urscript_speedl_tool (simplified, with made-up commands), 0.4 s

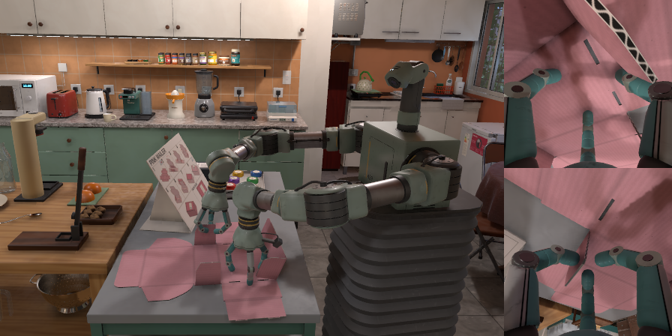R -125 638 1259, -14 99 -4, 14 -2 -99, 22, tips 0 -21 133, 16 9 132, -16 9 132. L 1 675 1083, 0 100 1, 14 1 -99, 82, tips 0 49 147, 42 -24 147, -43 -25 147. Base. Camera 693, 1 31 95, 100 -2 0

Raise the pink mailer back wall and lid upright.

right: speedl(in_tool([-0.001, -0.015, 0.001, 0.01, -0.04, 0.00]), a=5)
right: rq_move(238)
right: set_thumb([0.000, 0.011, 0.000])
right: set_index([-0.011, -0.008, 0.000])
right: set_middle([0.011, -0.006, 0.000])
left: speedl(in_tool([0.000, 0.000, 0.000, 0.00, 0.00, 0.00]), a=5)
left: rq_move(99)
left: set_thumb([0.000, -0.003, 0.001])
left: set_index([0.000, 0.000, 0.000])
left: set_middle([0.000, 0.000, 0.000])
set_base([0.000, 0.000, 0.000])
